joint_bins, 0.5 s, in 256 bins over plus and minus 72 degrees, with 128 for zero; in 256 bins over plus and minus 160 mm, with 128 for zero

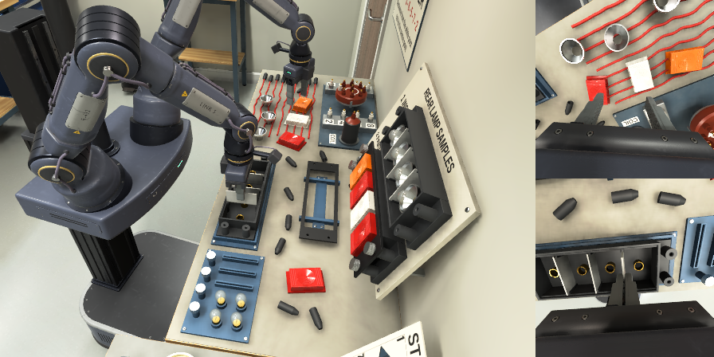R joints -23 41 5 107 -30 46 41, 409 -31 83, 0 0 -100, 17 -99 0, 1. L joints 12 23 -16 95 -14 54 -39, 435 414 133, 0 0 -100, 34 94 0, 68. Torso joints 524. Base. Camera 681 -679 773, -22 71 -67, 95 31 2

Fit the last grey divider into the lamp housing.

130 131 129 129 125 125 130 1 128 128 128 128 128 128 128 157 128 128 128 128
